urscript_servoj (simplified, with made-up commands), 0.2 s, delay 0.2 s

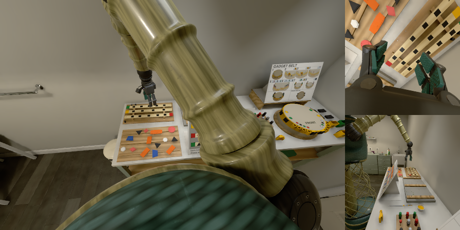R joints 130 -14 -10 100 30 -36 67, 763 -187 216, -1 0 -100, 100 5 -1, 75. Torso joints 824. Base. Head -27 50. Camera 119 -35 818, 58 -29 -76, -45 -89 0
servoj([2.2773, -0.2484, -0.1666, 1.7418, 0.5160, -0.6237, 1.1662])
rq_move(84)
set_torso([0.824])
set_base([0.000, 0.000, 0.0000])
set_head([-0.4702, 0.8684])

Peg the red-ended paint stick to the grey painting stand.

servoj([2.1774, -0.2586, -0.0561, 1.5336, 0.3307, -0.6667, 1.7936])
set_base([0.000, 0.000, -0.0001])
